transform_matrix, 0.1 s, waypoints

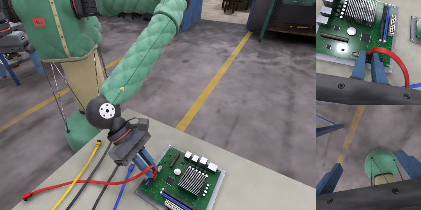R 638 64 220, 0 0 -100, 0 -100 0, 110. L 948 460 39, 41 51 -76, 78 -63 0, 13. Camera 1224 461 505, -77 7 -64, 12 99 -3
right matrix: 1.000 0.001 -0.002 0.638 0.001 -1.000 -0.002 0.064 -0.002 0.002 -1.000 0.220; gripper: 0.110
left matrix: 0.475 0.780 0.409 0.948 0.591 -0.626 0.509 0.460 0.653 0.000 -0.758 0.039; gripper: 0.013

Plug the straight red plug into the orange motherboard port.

right matrix: 1.000 0.000 -0.002 0.638 0.000 -1.000 -0.001 0.064 -0.002 0.001 -1.000 0.220
left matrix: 0.477 0.779 0.408 0.948 0.591 -0.628 0.506 0.460 0.650 0.000 -0.760 0.029; gripper: 0.000
